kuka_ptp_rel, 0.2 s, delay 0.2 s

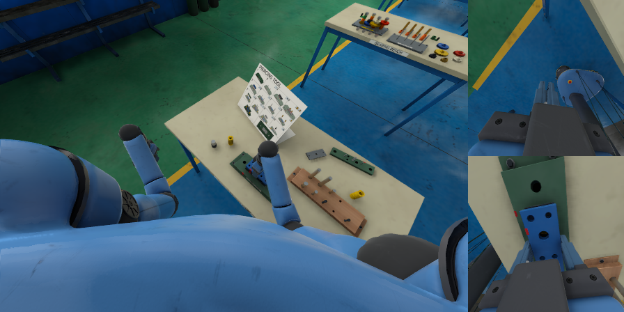R joints -23 4 106 1 -109 -31, 425 -69 76, 0 1 -100, 81 -59 0, 56. L joints 40 11 102 0 -112 -41, 395 479 101, 0 0 -100, -2 -100 0, 5. Torso joints 785. Base. Camera 94 10 832, 46 8 -88, 16 -99 0

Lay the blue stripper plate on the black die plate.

R: PTP_REL {A1 0.02, A2 -0.08, A3 -0.68, A4 0.01, A5 0.73, A6 -0.02}
R: GRIP(44.5)
L: PTP_REL {A1 -0.03, A2 0.05, A3 -0.08, A4 -0.01, A5 0.02, A6 0.03}
L: GRIP(7.5)
